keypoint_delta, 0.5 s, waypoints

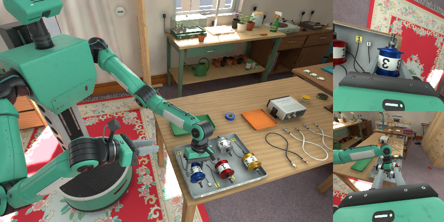R -53 475 390, 82 38 44, 54 -22 -81, 32. L 117 730 447, -10 94 -32, -94 -19 -27, 56. Camera 806, -1 64 77, 100 1 0

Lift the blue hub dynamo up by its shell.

R527508508495516493497512495 L504438499506490482470502505
